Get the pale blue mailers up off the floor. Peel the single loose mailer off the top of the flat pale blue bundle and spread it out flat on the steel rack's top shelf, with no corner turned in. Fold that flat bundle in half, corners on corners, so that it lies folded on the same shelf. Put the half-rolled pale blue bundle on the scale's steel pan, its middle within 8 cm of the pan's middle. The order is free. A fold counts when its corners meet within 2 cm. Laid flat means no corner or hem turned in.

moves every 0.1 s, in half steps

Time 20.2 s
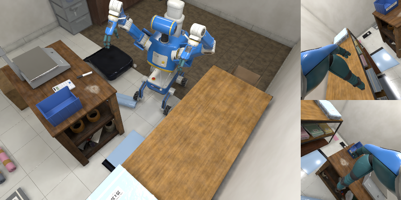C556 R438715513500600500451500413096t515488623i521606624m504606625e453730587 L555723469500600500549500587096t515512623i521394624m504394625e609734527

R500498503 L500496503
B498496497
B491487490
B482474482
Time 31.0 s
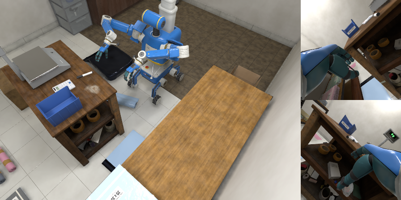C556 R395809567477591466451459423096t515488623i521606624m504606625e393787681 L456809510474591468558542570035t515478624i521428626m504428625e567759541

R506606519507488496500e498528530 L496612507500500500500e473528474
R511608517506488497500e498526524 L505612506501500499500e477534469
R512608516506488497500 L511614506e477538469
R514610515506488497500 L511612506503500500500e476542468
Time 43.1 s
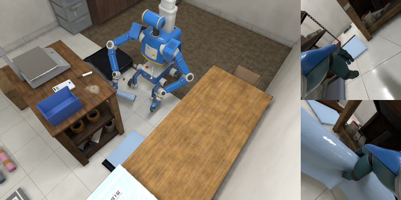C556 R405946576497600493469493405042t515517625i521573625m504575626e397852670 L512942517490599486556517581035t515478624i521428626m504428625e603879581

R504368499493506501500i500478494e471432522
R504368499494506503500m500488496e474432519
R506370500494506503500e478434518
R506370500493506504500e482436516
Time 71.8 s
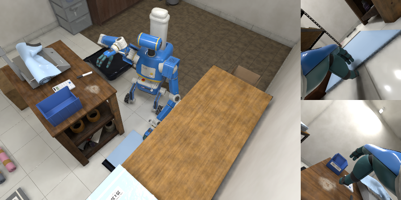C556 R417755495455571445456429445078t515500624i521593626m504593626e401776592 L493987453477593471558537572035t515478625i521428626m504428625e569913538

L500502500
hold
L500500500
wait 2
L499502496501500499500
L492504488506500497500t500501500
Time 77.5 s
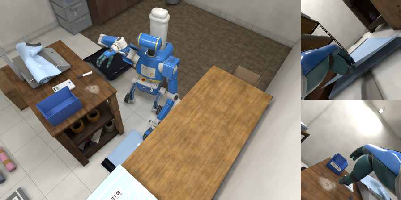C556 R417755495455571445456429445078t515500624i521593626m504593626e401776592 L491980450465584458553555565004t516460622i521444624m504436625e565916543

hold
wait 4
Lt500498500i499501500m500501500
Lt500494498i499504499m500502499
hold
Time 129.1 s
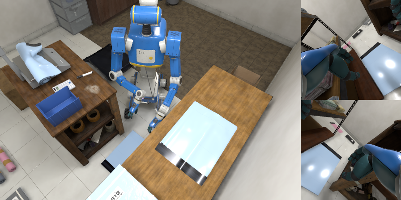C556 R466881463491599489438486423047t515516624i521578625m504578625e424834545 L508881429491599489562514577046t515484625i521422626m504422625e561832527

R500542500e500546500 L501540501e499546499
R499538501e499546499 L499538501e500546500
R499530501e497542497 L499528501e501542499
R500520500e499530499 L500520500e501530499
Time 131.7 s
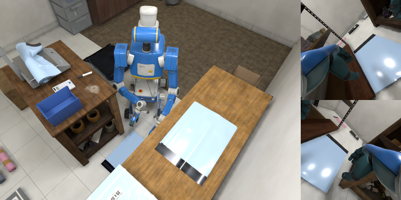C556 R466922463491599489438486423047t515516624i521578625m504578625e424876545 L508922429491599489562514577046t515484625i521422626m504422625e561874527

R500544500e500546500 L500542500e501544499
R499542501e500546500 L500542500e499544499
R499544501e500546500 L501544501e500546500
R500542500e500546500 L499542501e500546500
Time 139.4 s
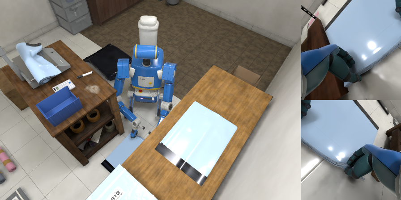C556 R466987460517596520440526425010t515532622i520555623m504559622e416908526 L506986425515597519561476575036t515492625i521439625m504444625e545900502

R496506498500500500500t502521493i499487496m500495500 L505512509501500499500m500505500
R497506500497500503500t503523492i500486495m500495499 L507512510500500500500m500505500
R499506501496500504500t503524491i500484494m500495499 L507512510499500501500m500505500
R498506504493500507500t503525491m500495499 L507512510496500504500m500505500
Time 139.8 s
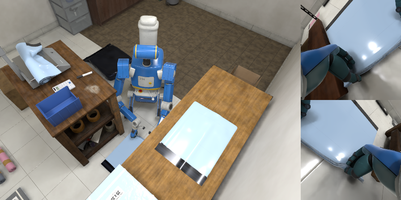C556 R466987460516597518439524424007t516532623i522553624m504556623e416908526 L506986426514598517561478576034t515493625i521440625m504450625e546901503

R500508503491500508500t503526490i498484493m500494498 L507512510494500505500t500494500m500500499
R500508503490500510500t503527490i497484493m500494498 L507512510491500505500t501481498i500507498m500503498
R500508503488500511500 L507514510490500507500t502469495i499514495m501506496
R497508506488500511500t505527490i502483493m501493498 L507514510490500510500t503463492i499519492m501509495
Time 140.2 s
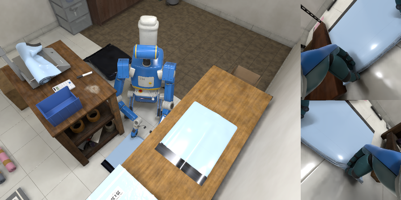C556 R466987460510599511438514423007t513533623i517554624m504556623e417908527 L507987427509599511562485577016t514483624i520449622m505455622e550905507

R498510507488500511500 L504508504488500511500t503466492i499515494m501508496
R500510508488500511500t505527489i501482492 L501504504488500511500t504473493i500509497m500509497
R501512507490500510500t504527489m500491496 L503510506488500508500m499509497
R500510506490500510500 L503512509488500508500t503473492i500508497
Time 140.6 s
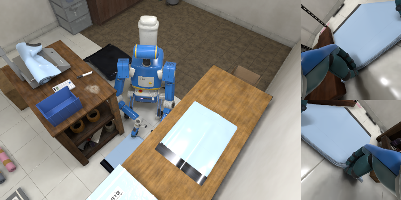C556 R466987460504600503438504422006t516533623i524553625m504556624e418909528 L507987426503600503563496578005t515477623i521456620m505456623e553908512

R501510504491500508500i496482492 L504512507491500508500t503471491i499509497
R500508503 L503510506t503470491i498511497
Rt503527489
Rt503528489 Lt504471490i498512495
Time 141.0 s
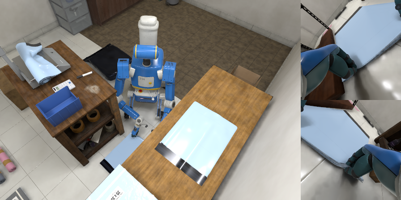C556 R466987460501600500438500422006t515533623i522553625m504556624e419910528 L507988427500600500563500578000t514467622i521459622m505461621e554910514

Ri498481491 Lt504478491i498511494
Rt504528489m501490496 L501506501
Lt504477491i498512493
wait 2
R494492503493502510500 L505500506493500504500t504478492i498511494m500501499
R493476501484502518500 L511494512488500508500t503488496i500498500m500492502e529514528
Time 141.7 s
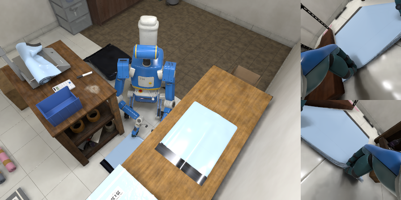C556 R466986460500600498437498422006t514534623i520553625m504557625e419910528 L507988427499600499563502578000t514466622i520459622m505460621e555910515

R493464498478502520500 L515490516484500512500t502506501i501478504m499477505e538516538
R493456496475500520500 L515486516484500512500t501517502i502468503m499464505
R495456494475500520500i499479490m501488494 L512488516484500512500t501519502i501471502m499474502
R496456496477500522500t505528489 L509488513483500514500t500514502i500480500
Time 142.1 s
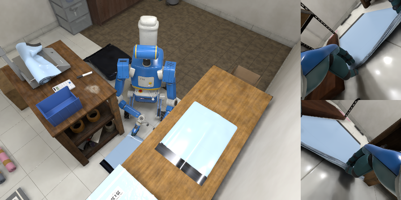C556 R464979459486597483439478424006t514535623i521554626m504558626e419910529 L509986430491599488562515577033t515478624i522430626m504428626e561913523

R497456497480502519500 L511494512480500516500i499492500m500494499
R497458497481500515500 L508496512478500518500
R497458497484500512500 L507498510478500518500
R497460497485500511500i498477489m500486493e498494489 L507500510478500518500e528498509
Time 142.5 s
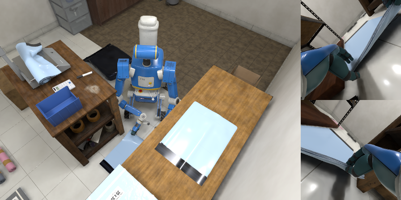C556 R463971458475592471442462428006t514536623i521555626m505559627e420910528 L510985431480595475560533573047t515484625i521422626m504423626e567915528

R497462497485500511500 L510504507481500515500e507506516
R497462497485500511500 L507504507482500516500e473518530
R497468497488500511500 L505502506484500515500e454522535
R499478499 L503498503487500509500e462516524
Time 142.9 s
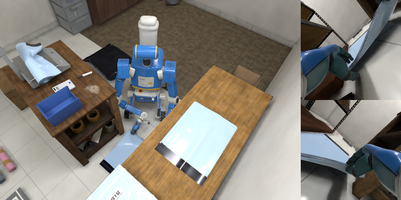C556 R462964457469587463445451432006t514537623i521556626m504559627e419909526 L511986432470588463555547569047t515484625i521422626m504423626e565917533

Ri498476489
hold
Lt499501500
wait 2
Le507496493
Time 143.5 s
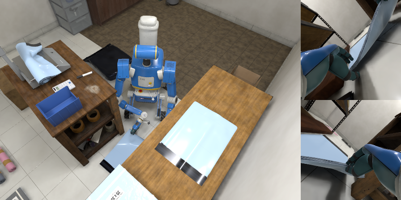C556 R462963457468587462445450433006t514536623i521555627m504559627e419909526 L512986432469587461554550568046t516483625i521422626m504423626e563918534

Lt498502500e520492487
Le527488483
Le525488482
Le520488484
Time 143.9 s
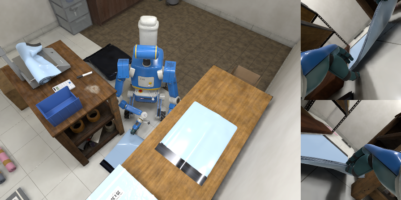C556 R462963457468587462445450433006t514536623i521555627m504559627e419909526 L512986432469587461554550568046t515483624i521422626m504423626e568916531

Le518490484
Le513490485
L497498500e510492488
L487494501497500503500t498503500
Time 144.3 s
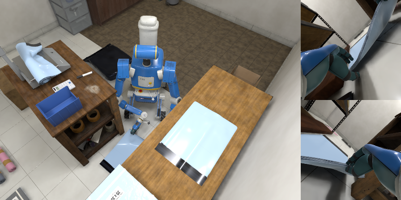C556 R462963457468587462445450433006t514536623i521555627m504559627e419908526 L511986432469587461554550568046t515483624i521422626m504423626e572914529

L473492500493500507500
L463490499490502507500
L463490496490502507500t500501500
L468490489t501499500
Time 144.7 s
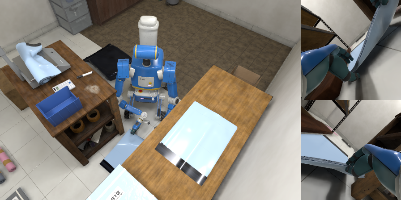C556 R462963457468587462445450433006t514536623i521555627m504559627e419909526 L505984431465583457552556564048t514486624i521422626m504423626e566916530

L467492485496500504500
L471490478t501498500
L471488478e474492475
L475482474t501498500e485490473
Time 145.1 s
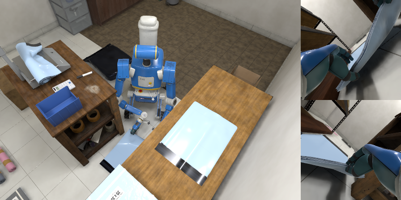C556 R462963457468587462445450433006t514536623i521555627m504559627e419909526 L499983427464582456552557564048t514485624i521422626m504423626e559916527

L480480478e492490477
L488482484e496494484
Lt501498500e499496493
L499494499
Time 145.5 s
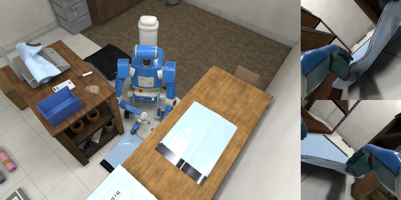C556 R462963457468587462445450433006t514536623i521555627m504559627e419908526 L497981425464582456552557564048t515485624i521422626m504423626e558914524

hold
L500496500499500501500
Lt501497500
hold
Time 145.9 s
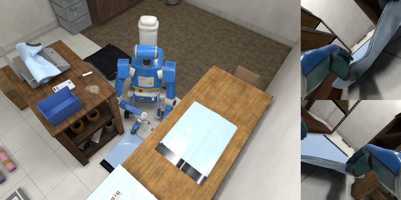C556 R462963457468587462445450433006t514536623i521555627m504559627e419908526 L497981425464582455551558564047t515484625i521422626m504423626e558914524

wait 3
Lt500494500i500506500m500505500
Lt500495500
Lt500495500i500506500m500505500
Lt500495500i500507500m500505500
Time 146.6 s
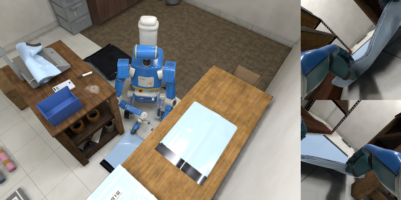C556 R462963457468587462445450433006t514536623i521555627m504559627e419908526 L497981425464582455551558564038t515481625i521428626m504427626e558914524

Lt500495500i500506500m500505500
Lt500494500i500507500m500506500
Lt500494500i500507500m500506500
Lt500493500i500507500m500506500
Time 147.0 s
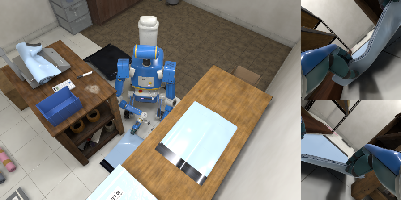C556 R462963457468587462445450433006t514536623i521555627m504559627e419908526 L497981425464582455551558564027t515477625i521437626m504434626e558914524

Lt500493499i500507499m500506499
Lt500492499i500507499m500506499
Lt500493499i500506500m500505500
Li500505500m500504500
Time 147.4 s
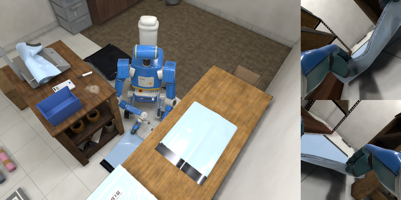C556 R462963457468587462445450433006t514536623i521555627m504559627e419908526 L497981425464582455551558564014t515471625i521444626m504441625e558914524

Lt500494500i500506500m500504501
Lt500498500i500507499m500505500
Li500508498m500506500
Lm500507499
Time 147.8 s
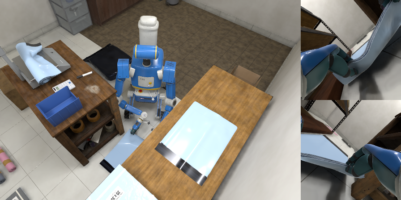C556 R462963457468587462445450433006t514536623i522555627m504559627e419908526 L497981425464582455551558564012t515474626i522448626m504446626e558914524

Lm500507499
L497498500t500492499i499503499m500502499
Lt502479495i498510496m500505497
Lt503468490i497517492m501508495
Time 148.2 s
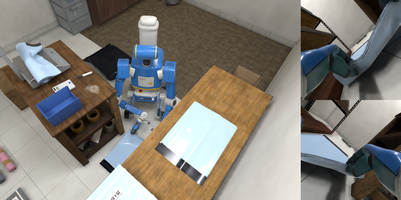C556 R462963457468587462445450433006t514536623i522555627m504559627e419908526 L497981425464582455551557564010t515474626i521450626m504448626e558914524

Lt504462485i497522489m501512493
hold
hold
hold
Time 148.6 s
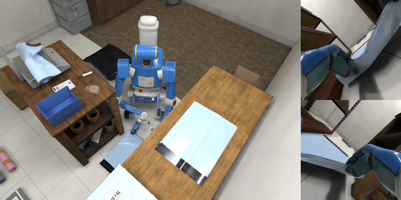C556 R462963457468587462445450433006t514536623i522555627m504559627e419908526 L497981425464582455551557564008t515472625i521450626m502449626e558914524

hold
Lt504463485
Li497523488
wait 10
Re496488479
Re494474459
Re496464449
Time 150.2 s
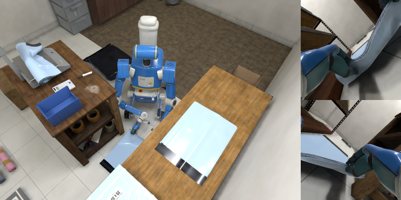C556 R462963457468587462446450433006t514537623i522555627m504559627e419906522 L497981425464582455551557564008t515472625i521450626m502449626e558915524

R503498503e501468458 L499494499
R504512507499500501500e509486478 L494484497
R507528510e518506499 L492472494
R508540514497500500500e524516511 L489462491
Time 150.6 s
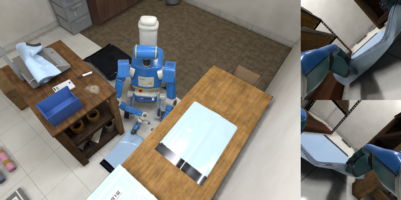C556 R463967457467586461446449433006t514537623i522555627m504559627e420903517 L496979424464582455552557564008t514472625i521450626m502449625e560914524

R509542516496500501500 L490458490e517494495
R508542514 L492458491m503511495
R509544513496498501500 L490458493
R508544514 L492460491
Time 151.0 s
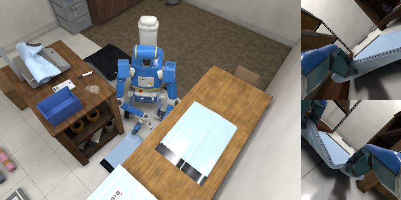C556 R465975460467585459446448434006t514537623i522555627m504559627e426906520 L495972422464582455552558563008t515473625i521450625m503449625e564913522

R505544514497500503500 L492460491
R505542514497500503500 L495460491
R504538513 L496462493i497522489
R501524507 L499472493
